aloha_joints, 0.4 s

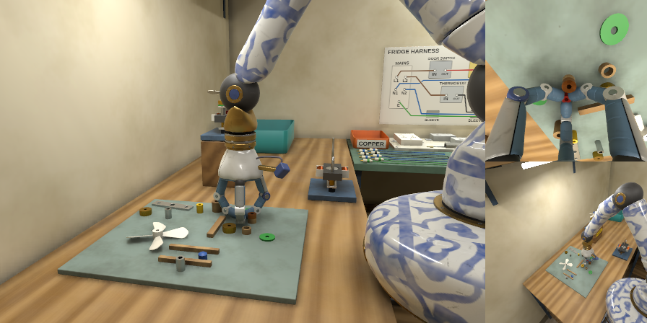R joints 19 36 14 116 -17 30 -43, 470 -53 8, 0 -1 -100, 64 76 0, 9, tips 0 -12 132, 11 6 132, -11 7 132. Torso joints 491. Base. Camera 211 558 290, 37 -90 -24, -92 -38 -1
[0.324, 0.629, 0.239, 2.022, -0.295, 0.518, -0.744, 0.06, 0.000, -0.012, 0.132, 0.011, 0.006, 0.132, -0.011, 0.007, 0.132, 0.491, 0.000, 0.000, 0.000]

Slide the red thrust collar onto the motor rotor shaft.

[0.332, 0.607, 0.248, 2.024, -0.287, 0.537, -0.750, 0.00, 0.000, -0.008, 0.129, 0.004, 0.002, 0.127, -0.003, 0.002, 0.127, 0.491, 0.000, 0.000, 0.000]
